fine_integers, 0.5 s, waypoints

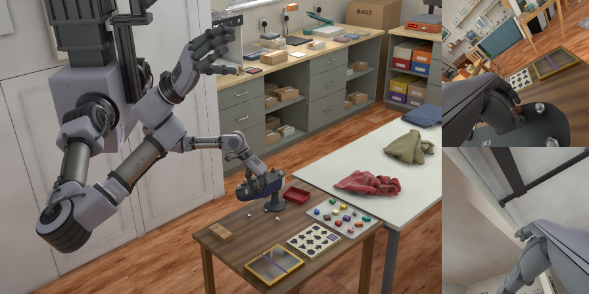R 451 -341 972, 96 26 11, 2 -44 90, 96, tips 15 -12 123, 26 105 124, 5 106 125, -16 106 122, -40 102 103. L 454 341 188, -1 2 -100, -86 50 2, 24, tips 15 -27 124, 22 -66 125, 5 -66 125, -11 -40 66, -27 -38 59. Base. Camera 556 -1279 1232, -13 88 -46, 99 11 -7
45141,-34084,97153,13546,11273,17914,9600,1501,-1206,12306,2592,10545,12443,500,10635,12531,-1610,10621,12173,-3973,10203,10318,45405,34098,18846,15665,-27224,-335,2447,1485,-2685,12406,2219,-6634,12531,500,-6630,12529,-1130,-3993,6579,-2711,-3791,5926,0,0,0

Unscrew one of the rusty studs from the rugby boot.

45142,-34109,97163,13546,11270,17912,9600,1499,-1201,12307,2592,10539,12445,500,10631,12533,-1610,10615,12175,-3972,10200,10320,45392,34268,19001,-2233,-31297,-39,2449,1497,-2669,12401,2263,-6635,12531,500,-6687,12529,-1147,-3991,6589,-2718,-3789,5934,2,-8,-1
